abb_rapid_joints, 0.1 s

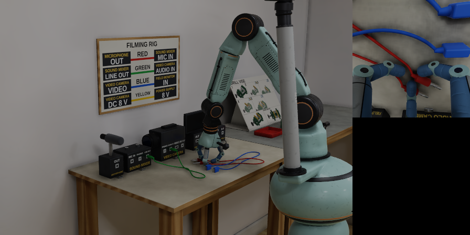R joints -15 25 132 -48 14 8, 367 67 3, 15 -11 -98, 59 81 0, 24, tips 0 -20 133, 17 10 133, -17 10 133. Torso joints 287. Base. Camera -743 1527 603, 65 -73 -21, -75 -66 0
MoveAbsJ [-15.2,25.1,131.8,-48.4,13.8,7.8], vmax, fine, tool0;
g_MoveTo 23.6;
Set_thumb [0.0,-20.0,132.6];
Set_index [17.1,9.9,132.6];
Set_middle [-16.9,10.3,132.5];
Set_torso [287.2];
Set_base [0.0,0.0,0.0];

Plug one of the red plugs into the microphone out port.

g_MoveTo 14.2;
Set_thumb [0.0,-14.9,132.6];
Set_index [13.1,7.8,132.6];
Set_middle [-12.9,7.3,132.5];
